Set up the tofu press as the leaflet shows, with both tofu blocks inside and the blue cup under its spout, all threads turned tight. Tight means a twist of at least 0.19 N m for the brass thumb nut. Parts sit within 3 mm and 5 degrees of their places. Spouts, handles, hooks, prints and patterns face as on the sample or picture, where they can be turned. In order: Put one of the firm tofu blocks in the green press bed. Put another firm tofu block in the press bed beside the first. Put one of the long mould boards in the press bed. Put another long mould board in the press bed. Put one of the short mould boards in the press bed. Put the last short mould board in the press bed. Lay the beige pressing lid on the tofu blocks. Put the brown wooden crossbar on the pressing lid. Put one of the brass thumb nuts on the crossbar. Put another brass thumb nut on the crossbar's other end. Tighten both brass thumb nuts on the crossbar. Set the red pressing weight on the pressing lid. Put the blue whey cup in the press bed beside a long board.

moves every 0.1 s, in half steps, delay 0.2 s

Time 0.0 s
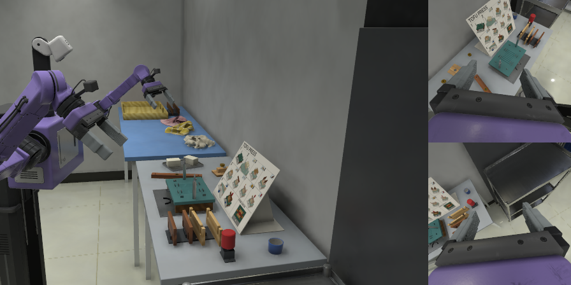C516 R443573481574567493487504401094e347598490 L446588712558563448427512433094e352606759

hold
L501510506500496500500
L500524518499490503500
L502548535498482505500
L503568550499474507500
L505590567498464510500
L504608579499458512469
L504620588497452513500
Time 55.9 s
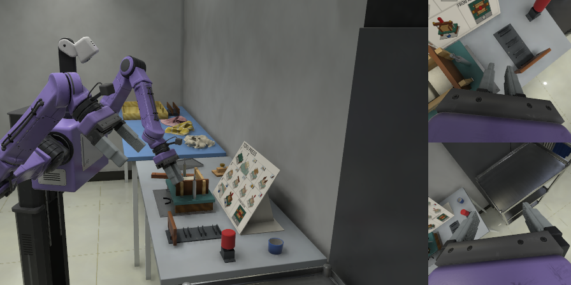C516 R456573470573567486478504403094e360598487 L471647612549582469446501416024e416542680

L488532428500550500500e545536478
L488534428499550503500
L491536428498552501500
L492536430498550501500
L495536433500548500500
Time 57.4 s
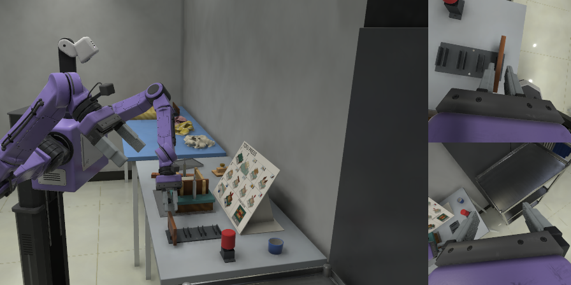C516 R456573470573567486478504403094e360598487 L467663581515582445403500475024e442571679

L508538476
L506544472
L506542472
L505536475
L504524485
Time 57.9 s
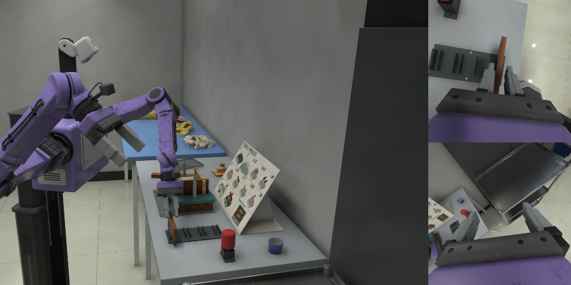C516 R456573470573567486478504403094e360598487 L468668578514582445403500476024e444575676

hold
L501504497
L500500500499500498475
hold
hold
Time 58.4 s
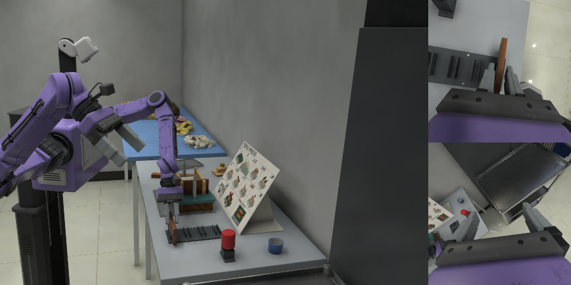C516 R456573470573567486478504403094e360598487 L469672575514582445403500476024e445578672

hold
L500496500
L500482500
L500462500
L501426502500498500500e488466526
L500396509500496500500e481452539
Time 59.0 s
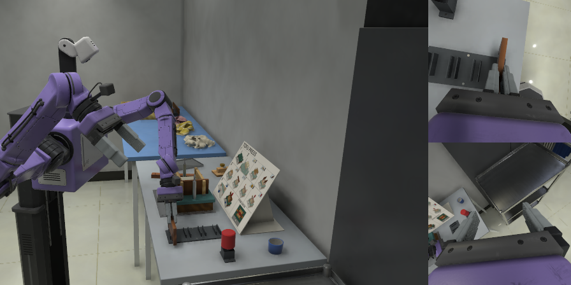C516 R456573470573567486478504403094e360598487 L469672575514582444403500476011e445578672

L503382532501486502500e469430549
L506384557501474502500
L508398583500464500500
L510414600500456500500
L512428608500450500500
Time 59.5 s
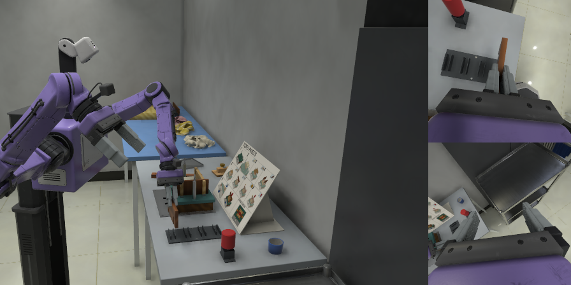C516 R456573470573567486478504403094e360598487 L469654578517582446405500470011e441568679

L513436614501448502500
L513442614501448502500e414428552
L514446616501448502500e413436550
L512452617500448500500e413444546
L512456617500446500500
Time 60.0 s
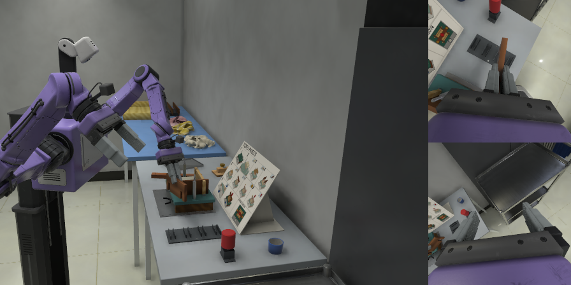C516 R456573470573567486478504403094e360598487 L471639599533582453419500442010e426551691

L512462617502446499500
L513466619502446499500e438484558
L511470620503448501500e453500571
L511474620501448502500e465516582
L511480620500448500500e472522583
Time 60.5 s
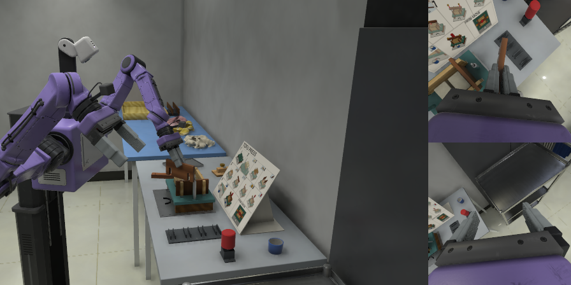C516 R456573470573567486478504403094e360598487 L474630621547582467443500418010e410542700

L511486620500446500500e478530581
L508490619500446500500e481536579
L508494619500446500500e485542577
L508498619502446499500e488548573
L509504621502446499500e489552572
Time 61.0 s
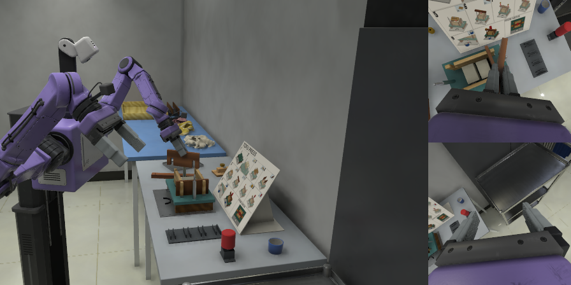C516 R456573470573567486478504403094e360598487 L475626644555582485474500403010e405546717

L507510622503446501500e492558569
L507520617501448502500e497562564
L505546598501456502500e511568557
L503572577500466500500e524570544
L502580548502478499500e535566534
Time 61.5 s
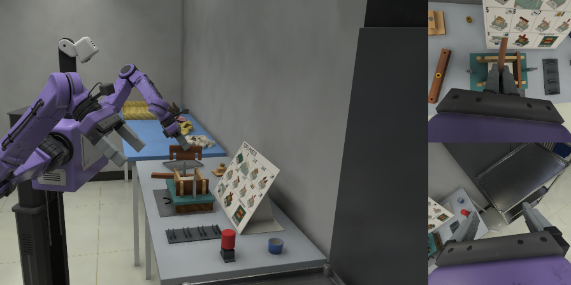C516 R456573470573567486478504403094e360598487 L477627667557582505509500400010e402557731

L502572526e534556523
L500546509e524538512
hold
hold
hold
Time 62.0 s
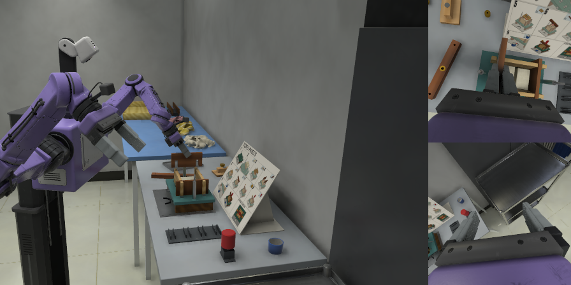C516 R456573470573567486478504403094e360598487 L477640677555582514524500403010e407569738

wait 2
L500502500
L498504501501500502500
L498510501
L498516501
L500524500
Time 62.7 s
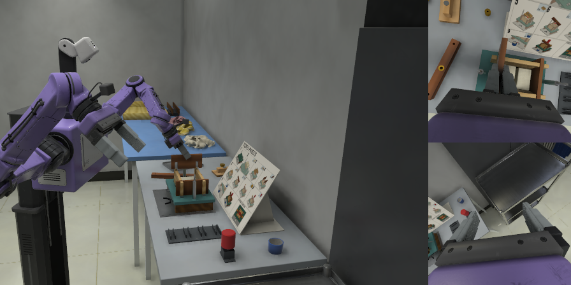C516 R456573470573567486478504403094e360598487 L477641676555582514524500403010e408570738

L500532500
L500542500
L500550500
L498560501
L498562501
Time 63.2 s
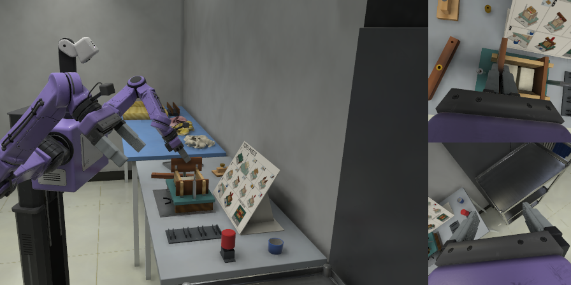C516 R456573470573567486478504403094e360598487 L477645677555582515524501403010e410570738

L500556500
L500544500
L500530500
L500518500
hold
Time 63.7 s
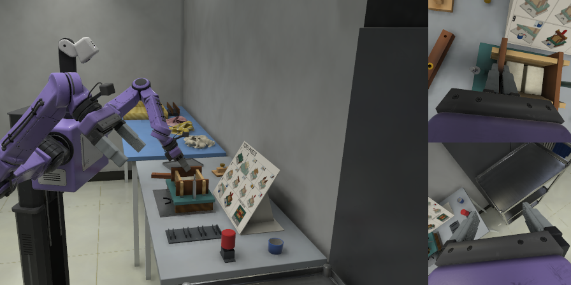C516 R456573470573567486478504403094e360598487 L477657677555582515525501403010e415573736

hold
hold
L500500500498500501514
hold
hold
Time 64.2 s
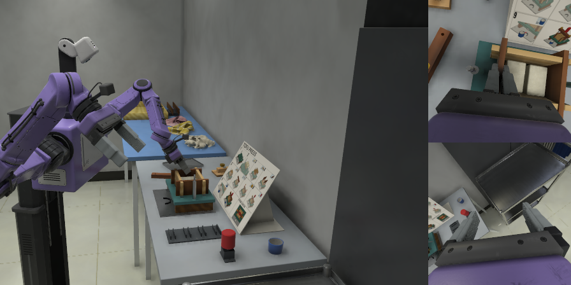C516 R456573470573567486478504403094e360598487 L477659677555582514524501403010e416574736

hold
L500498500
L500486500
L500466500
L501434502
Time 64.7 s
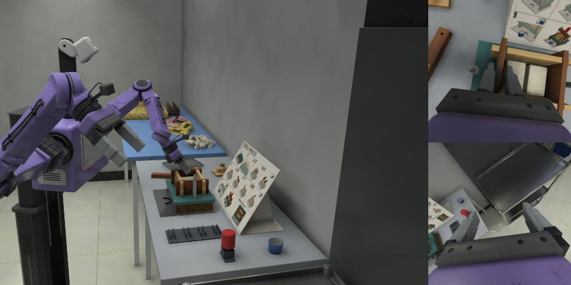C516 R456573470573567486478504403094e360598487 L477659677555583514524500403024e416574736

L504408507
L528412529500498500500
L552434554502496499500
L576472580
L586502596501496497520
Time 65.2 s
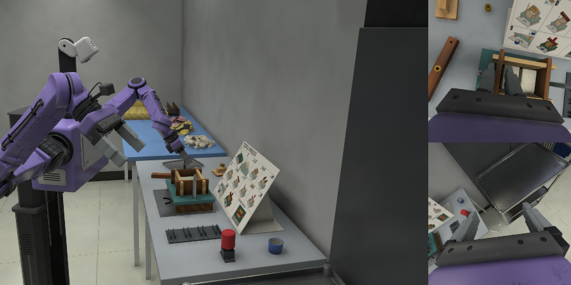C516 R455573470573567486478504403094e360598487 L479645679555583514525500403024e410572739

L589522605501494497500
L584534610
L577542613501494497500
L574546615
L568552618501494497500
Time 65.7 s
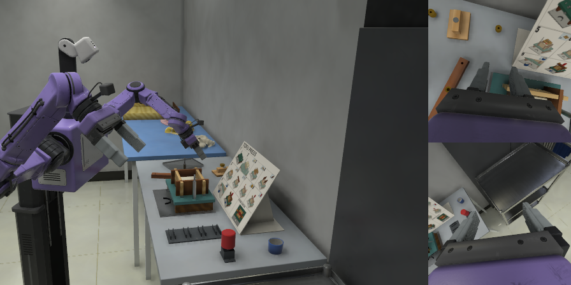C516 R456573470573567486478504403094e360598487 L495646697555582516528500404044e406578743

L565554620
L558558621501494497500
L554560621
L549562621501494497500
L547564620
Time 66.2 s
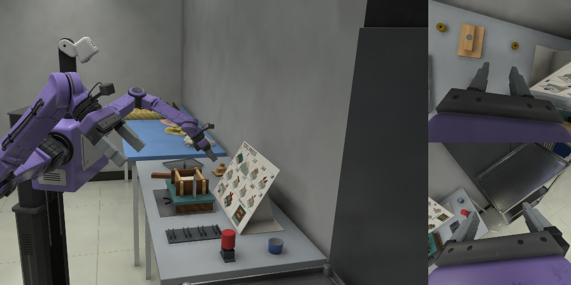C516 R456573470573567486478504403094e360598487 L508656720555581518531500405044e406585746

L540562614501496497500
L535558605501496497500
L527550589
L520540571502496499500
L513524543502498499500
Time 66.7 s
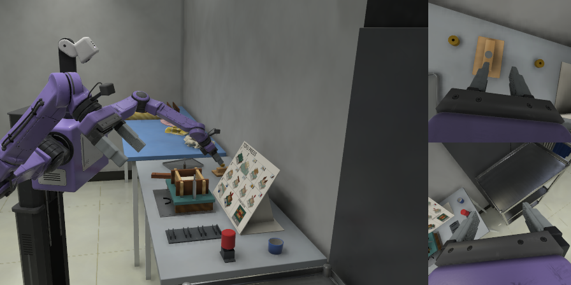C516 R456573470573567486478504403094e360598487 L516668742555581519534500406044e409590746

L507512523
hold
hold
hold
L508514503
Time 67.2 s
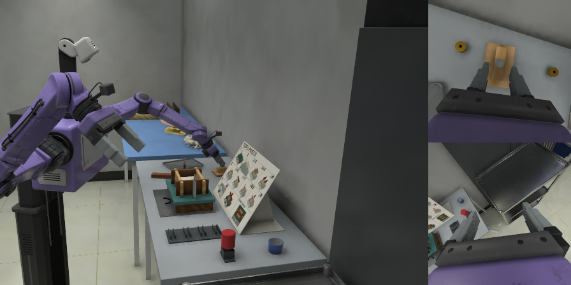C516 R456573470573567486478504403094e360598487 L518672750556581521535500406044e412592745

L516526505
L524540508
L530544510
L528542511
L525534510
L517522507
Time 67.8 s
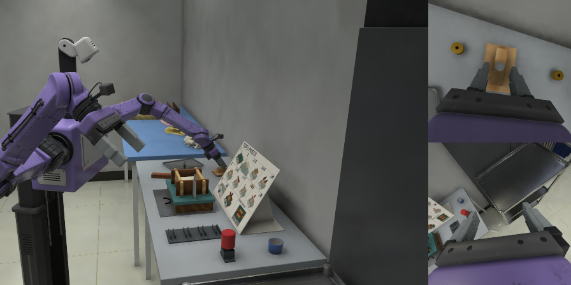C516 R456573470573567486478504403094e360598487 L521677751555581521535500406044e417593742

L510512502
hold
L500502500500500500469
hold
hold
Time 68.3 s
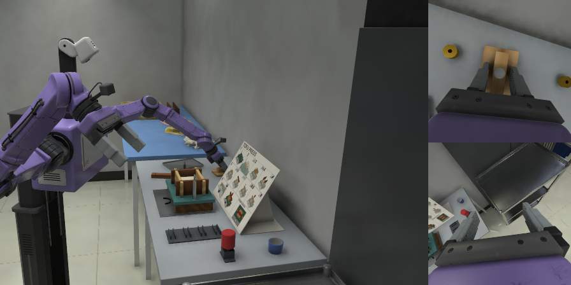C516 R456573470573567486478504403094e360598487 L525682752555581521535500406044e422595740

hold
L500498500
L498488492500504500500
L496474479500508500500
L492456457499520498500
L485444434500530500500
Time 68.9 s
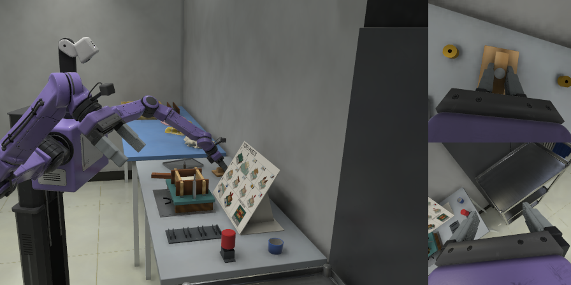C516 R456573470573567486478504403094e360598487 L525681751556581520534500406026e422595740

L479432414500540500500
L475428401500546500500
L473426393500550500500
L471428389500552500500
L468432391500552500500
